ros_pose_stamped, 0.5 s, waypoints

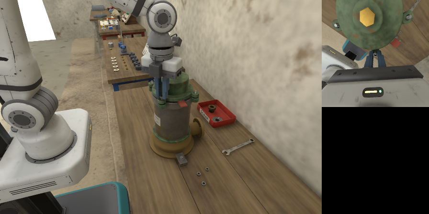R 453 -56 297, 0 1 -100, 73 -69 0, 12. Base. Camera 328 -515 582, 21 79 -58, 96 -26 -2
pose: {position: {x: 0.4532, y: -0.0562, z: 0.2970}, orientation: {x: -0.919, y: -0.395, z: -0.002, w: 0.003}}
gripper: {position: 0.0120}
base: {forward: 0.0000, left: 0.0000, turn_left: 0.000}

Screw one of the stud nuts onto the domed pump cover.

pose: {position: {x: 0.4527, y: -0.0571, z: 0.2957}, orientation: {x: -0.979, y: 0.205, z: 0.002, w: 0.005}}
gripper: {position: 0.0001}
base: {forward: -0.0001, left: 0.0000, turn_left: 0.000}
